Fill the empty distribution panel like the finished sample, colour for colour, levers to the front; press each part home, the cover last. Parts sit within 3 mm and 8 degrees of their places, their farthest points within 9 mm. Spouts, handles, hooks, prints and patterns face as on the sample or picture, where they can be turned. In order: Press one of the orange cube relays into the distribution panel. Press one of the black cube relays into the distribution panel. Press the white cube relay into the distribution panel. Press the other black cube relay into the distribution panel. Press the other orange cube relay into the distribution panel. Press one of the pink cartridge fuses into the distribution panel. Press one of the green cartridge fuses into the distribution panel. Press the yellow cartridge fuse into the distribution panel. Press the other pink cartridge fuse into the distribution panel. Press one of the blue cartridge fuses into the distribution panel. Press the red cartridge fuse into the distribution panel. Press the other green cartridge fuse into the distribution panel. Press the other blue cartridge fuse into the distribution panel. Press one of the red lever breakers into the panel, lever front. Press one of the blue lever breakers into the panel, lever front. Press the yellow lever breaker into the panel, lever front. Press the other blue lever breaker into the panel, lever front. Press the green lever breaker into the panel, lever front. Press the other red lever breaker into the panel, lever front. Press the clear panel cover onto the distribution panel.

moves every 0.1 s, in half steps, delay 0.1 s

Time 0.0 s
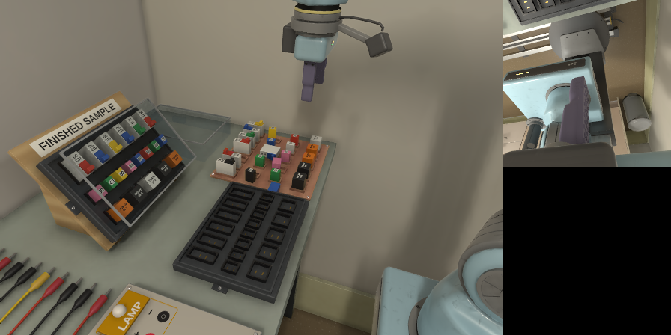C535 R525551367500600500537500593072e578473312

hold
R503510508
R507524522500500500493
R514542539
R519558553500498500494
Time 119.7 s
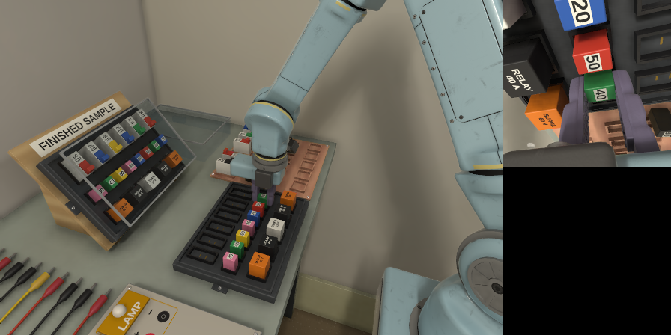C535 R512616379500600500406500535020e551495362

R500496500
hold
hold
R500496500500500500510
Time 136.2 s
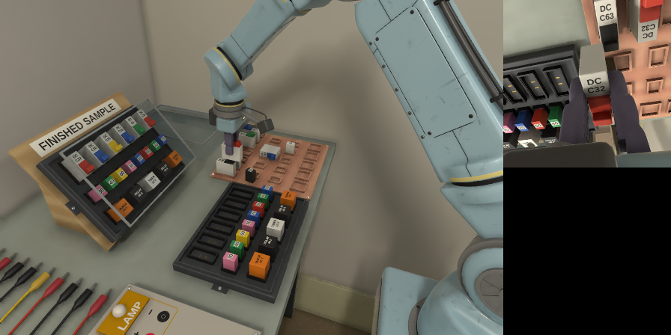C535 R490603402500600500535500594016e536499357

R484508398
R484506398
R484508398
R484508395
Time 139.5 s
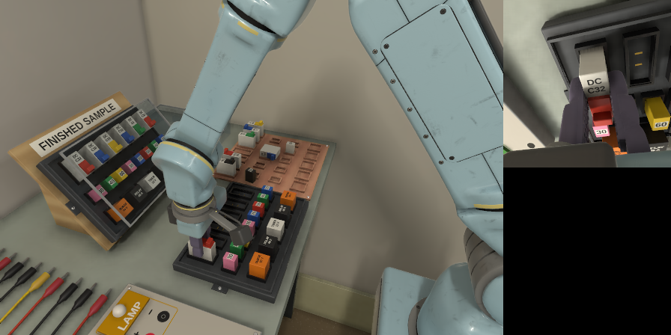C535 R482615344501600500535500594016e524495329

hold
R499496498499500498510
R499496498499500498505
hold
hold
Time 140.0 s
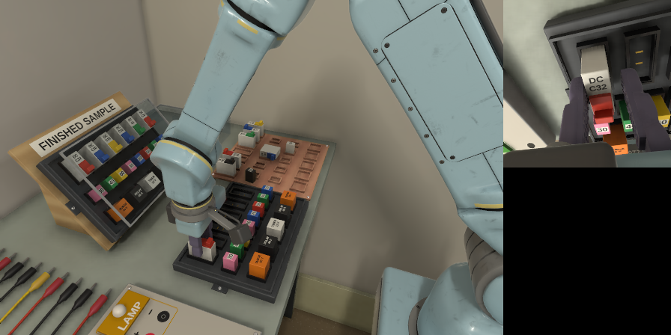C535 R481614344501600500535500594022e524495329

hold
hold
R500496500
R499490498
R499472498
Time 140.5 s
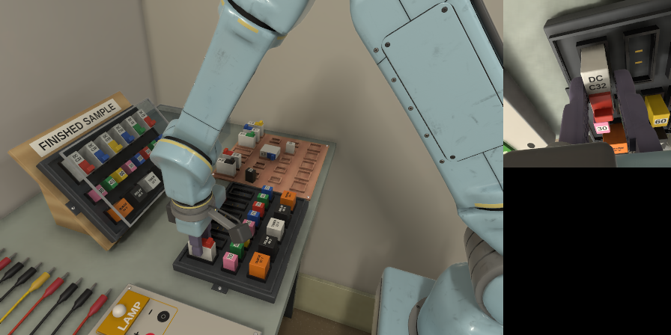C535 R481613344501600500535500594022e524494329

R499448498
R510444515501490497500
R523462545500476490500
R536486575500462483500
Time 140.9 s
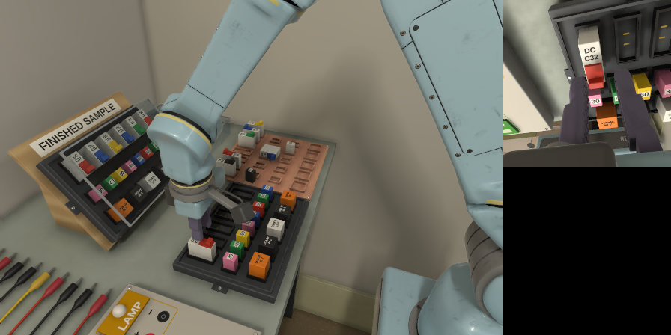C535 R484603348505600500527498596022e531490329

R545502591501452477500
R549508597502448474500
R551510601502448474500
R551512603502448474503
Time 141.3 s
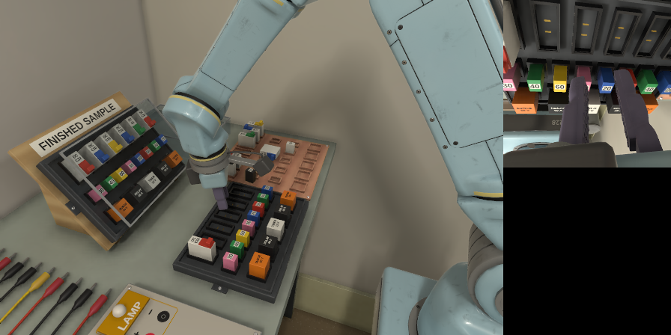C535 R494604369521598506489496599022e531493339

R550510602505448475500
R549510604509446477507
R549510607511446478500
R547510608514446478509
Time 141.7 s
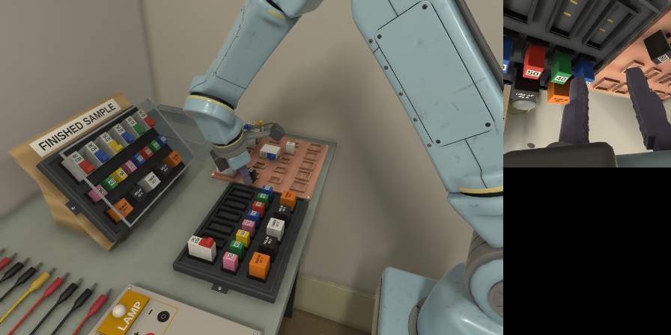C535 R504607391533592521451497587030e529497347

R546510607516446482500
R545508605519446482511
R544508603520448484500
R538510595519450485508
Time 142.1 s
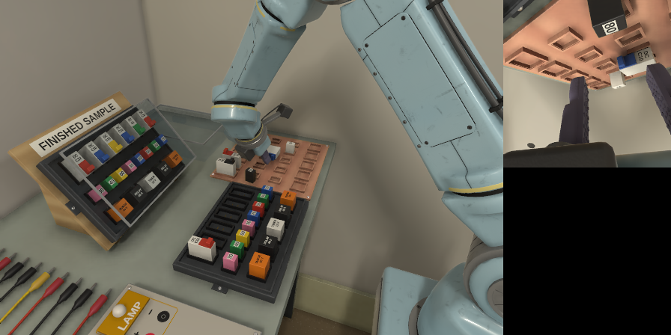C535 R514609414532583545421497561048e528501351

R533512581515456487500e487520516
R524514561510468490500e485520513
R514514539508480494500e480520506
R505512518505488497500e483514500
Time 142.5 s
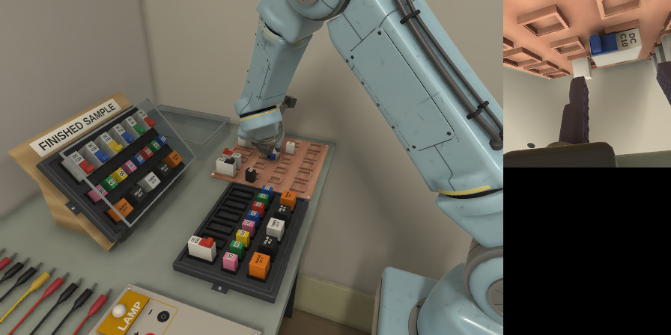C535 R520612428525577559408500539054e524505354

hold
hold
hold
R501516509498500501500
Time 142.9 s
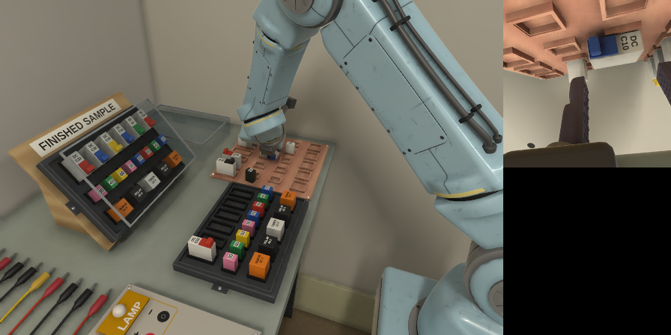C535 R520612428524577560407500537054e523506354

R504532517497500502497
R502534521
R500524514
R498512508
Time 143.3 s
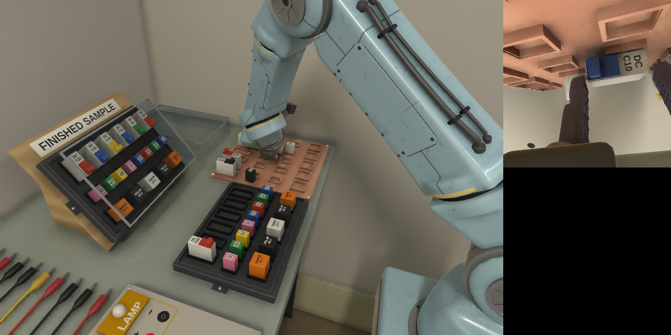C535 R521619432523578559407500537051e521511358

hold
R500500500
R500500500500500500486
hold
hold
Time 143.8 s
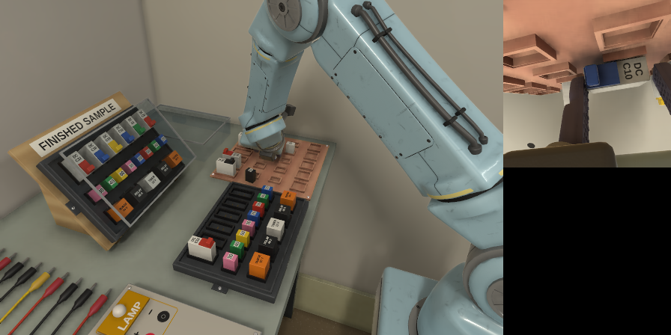C535 R521619432523578559407500537048e521511358

hold
hold
hold
R500500500500500500490
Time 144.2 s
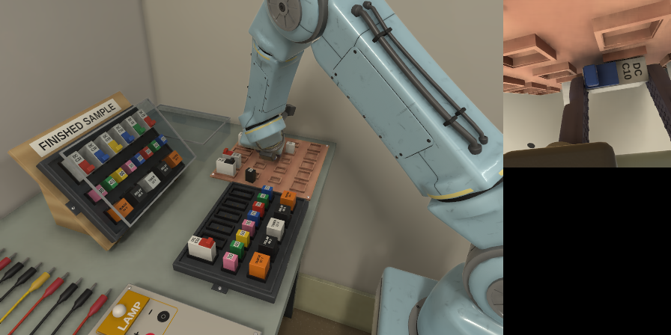C535 R521619432523578559407500537044e521511358

hold
hold
hold
hold
R499486496
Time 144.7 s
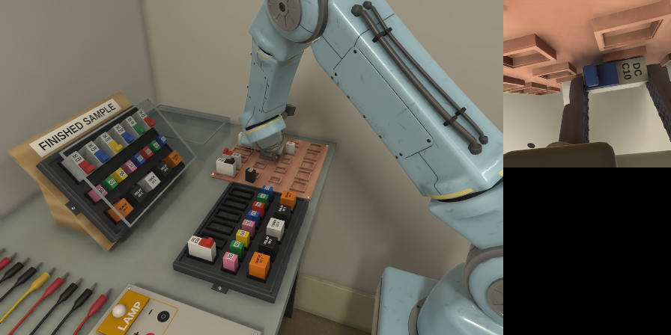C535 R521619432523578559407500537044e521511358

R499474488497502502500
R506472477482508510500
R514478467468512517500
R517486464461512521500
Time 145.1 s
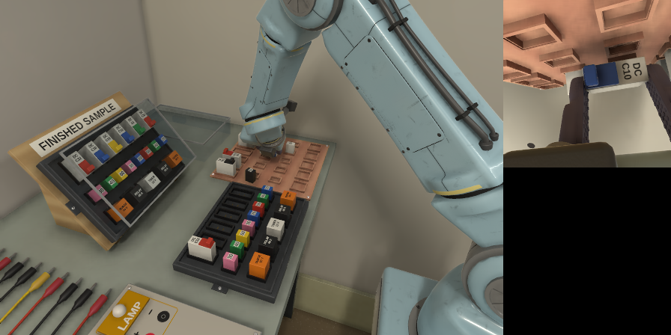C535 R521614429522583551409499541044e533503361

R517494464460512523500
R516498467458514524500
R518498466456514525500
R519500463456514525500
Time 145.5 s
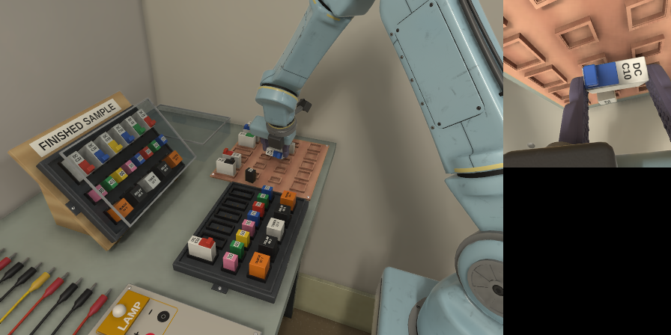C535 R525613421510597523413497550044e555500371

R519500460454516529500
R519498460452516533500
R520496458450516536500
R520496455449518539500
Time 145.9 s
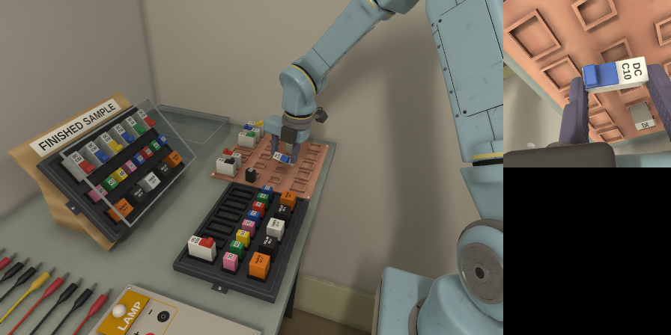C535 R529612413490599490420498560044e578503380

R520494455450520544500
R521492457452520543500
R519492460455518540500
R514496467463516535500
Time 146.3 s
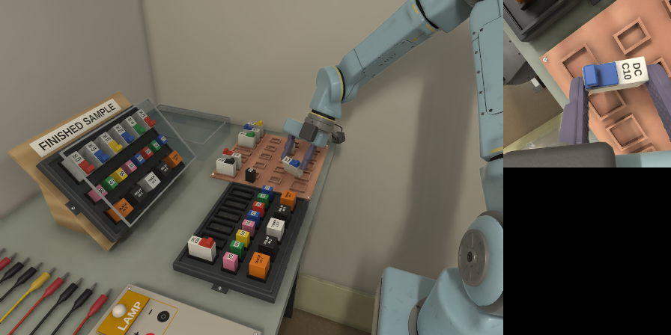C535 R533611403458582461430499571044e602513386

R512504475472512526500
R508510483481506518500
R503512491490504510500
hold
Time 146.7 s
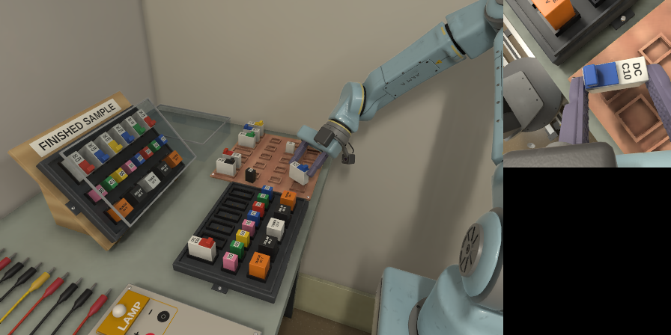C535 R535611398442565451435501576044e614522389

hold
R500500500500500500500
hold
R501504502498500501500
R503510501498498504500
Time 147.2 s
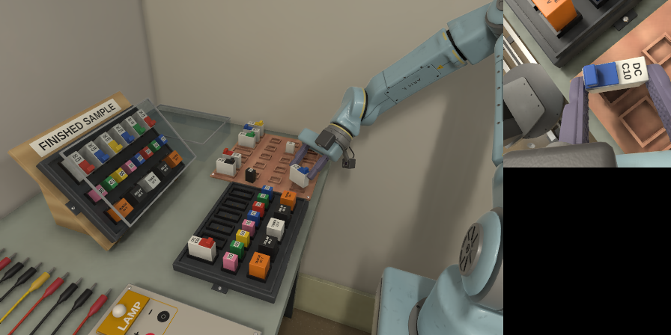C535 R535612398441564451436501577044e614523389

R503514501496498505500
R502512499
R500508500500500500510
R500504500500500500506
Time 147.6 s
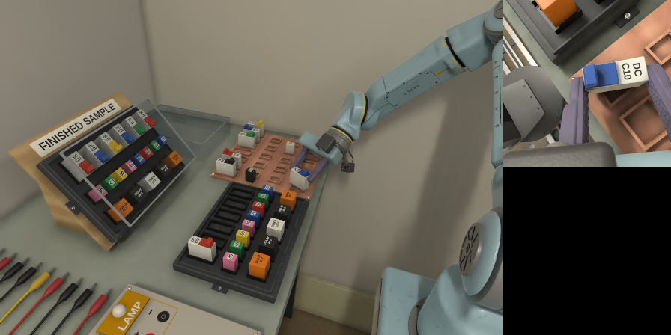C535 R535614398440562449435501576044e615526391

hold
hold
hold
hold
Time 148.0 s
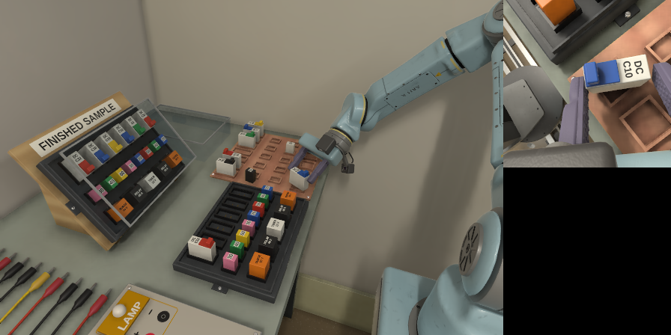C535 R535615398440562449435501576050e615527391

R504500495500500500505
R505498494502500499500
R504496495509500489500
R501496497520500477500
R498496497530500463500
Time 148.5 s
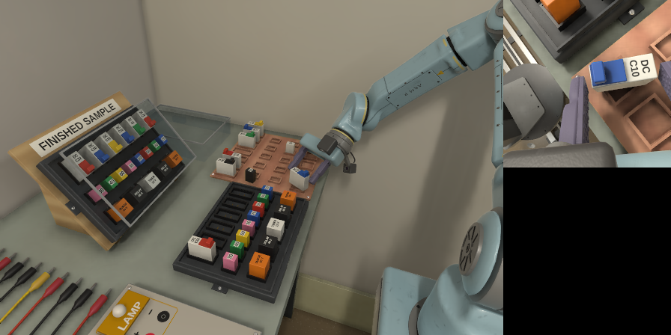C535 R536614397444567452435501576055e611520388

R497496499540500451500
R497496499545500448500
R500498500545500448500e377420436
R500500500539500454500
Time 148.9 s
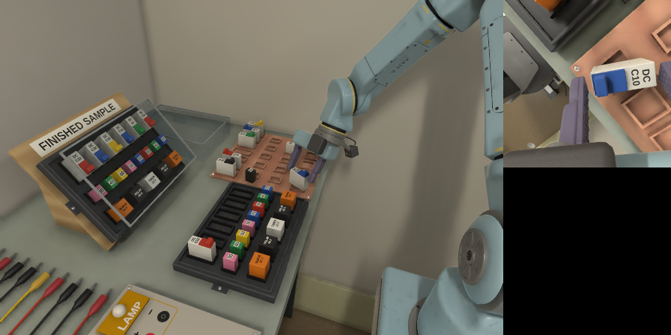C535 R536614397473593476436501577055e586500376

R500500500533500463500e403462450
R498500501527500472500
R501500502518500480500
hold
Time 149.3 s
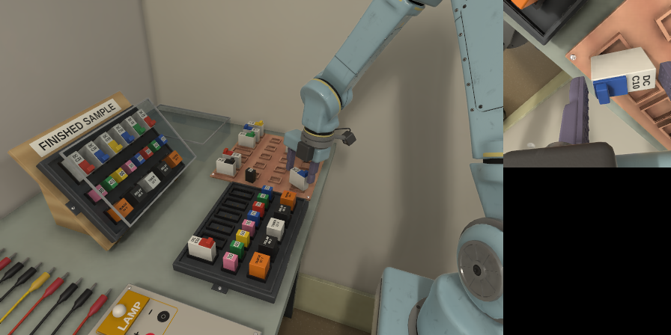C535 R536614397497600497436500577055e569494367

R500500500502500496500
hold
hold
R497508502500498500500
